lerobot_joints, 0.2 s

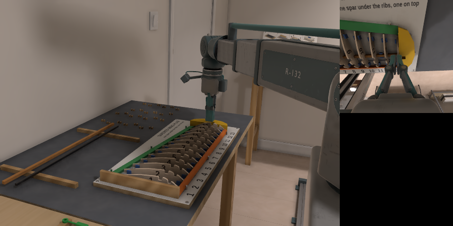R joints 53 89 108 107 0 -89 -53, 455 -540 61, 0 0 -100, -1 -100 0, 1. Torso joints 659. Camera 171 502 397, 36 -89 -29, -92 -39 2
{"j1.pos": 53.1, "j2.pos": 89.1, "j3.pos": 107.7, "j4.pos": 107.3, "j5.pos": -0.2, "j6.pos": -89.3, "j7.pos": -52.7, "grip.pos": 1, "t1.pos": 659.2}

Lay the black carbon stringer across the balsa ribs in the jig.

{"j1.pos": 48.9, "j2.pos": 90.4, "j3.pos": 103.6, "j4.pos": 103.2, "j5.pos": -0.1, "j6.pos": -90.6, "j7.pos": -40.3, "grip.pos": 13, "t1.pos": 659.3}
